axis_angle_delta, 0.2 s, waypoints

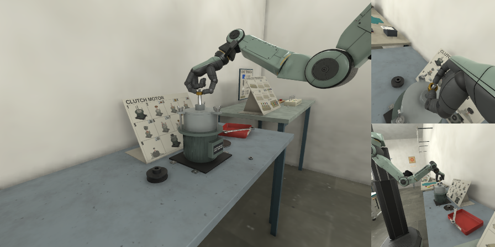R 238 619 277, -27 4 -96, -18 98 10, 9, tips 22 36 128, 24 75 131, 8 54 80, -14 50 71. Base. Camera -434 366 337, 88 42 -24, 42 -91 -4

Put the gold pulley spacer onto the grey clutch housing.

position: -0.1 0.0 -0.9; gripper: 0.7; thumb: 0.0 0.1 -0.1; index: 0.0 -0.2 -0.1; middle: 0.0 0.0 0.0; ring: 0.0 0.0 0.0
